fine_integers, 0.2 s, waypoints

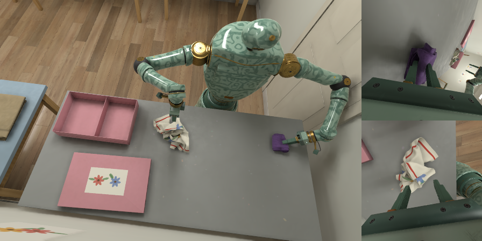R 415 -327 181, 2 -1 -100, -100 -1 -2, 59. L 430 342 31, 15 -76 -63, 11 -62 78, 22. Base. Camera 888 -282 1112, -43 -1 -90, -13 99 5
41540,-32705,18122,-22245,22125,-301,5921,43008,34240,3121,22440,2011,1139,2247,0,0,0

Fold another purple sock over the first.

41543,-32722,18114,-22246,22122,-297,5921,42754,35559,4646,22556,2027,1104,2240,-3,-8,1
